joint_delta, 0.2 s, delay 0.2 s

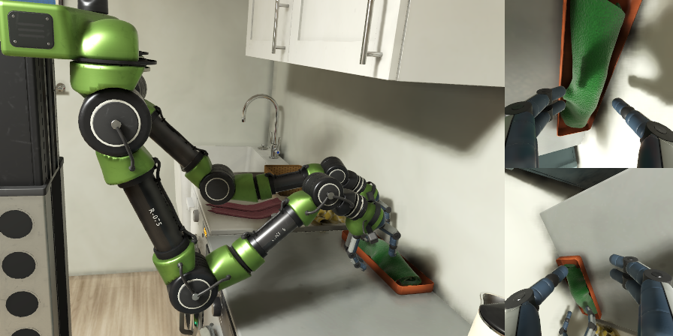R joints -3 17 113 -8 -66 -164, 675 -201 999, 44 6 -90, -89 20 -42, 60, tips 0 -39 145, 12 38 147, -12 38 147. L joints -12 41 65 -8 -45 -155, 830 50 946, 36 -21 -91, 93 11 34, 68, tips 0 43 145, 12 -41 147, -12 -42 147. Torso joints 584. Base. Camera 116 -1015 1466, 27 92 -27, 96 -26 7

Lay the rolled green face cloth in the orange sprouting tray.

R500500500500500500499t500500500i500500500m500500500 L500367784429364506501t500500500i500500500m500499500 B500500500
